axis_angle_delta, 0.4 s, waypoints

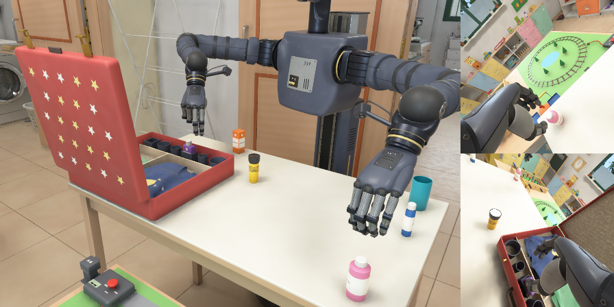R 512 -61 141, 0 0 -100, 61 79 0, 52, tips 15 14 125, 23 81 125, 6 80 125, -10 40 66, -21 39 60. L 579 609 162, 0 0 -100, -100 -9 0, 35, tips 15 -22 124, 21 -72 125, 4 -72 125, -13 -72 121, -28 -74 109. Base. Camera 1120 927 533, -55 -74 -38, -80 60 0

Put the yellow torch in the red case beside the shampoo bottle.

right position: -6.4 15.2 -0.8; rotation: 0.04 -0.02 -1.00 5.3; gripper: 5.2; thumb: 0.0 0.0 0.0; index: 0.0 0.0 0.0; middle: 0.0 0.0 0.0; ring: 0.0 0.0 0.0; little: 0.0 0.0 0.0
left position: 0.0 0.0 0.0; thumb: 0.0 0.0 0.0; index: 0.0 -0.1 0.0; middle: 0.0 0.0 0.0; little: 0.0 0.1 0.0
base: 0.0 0.0 0.0
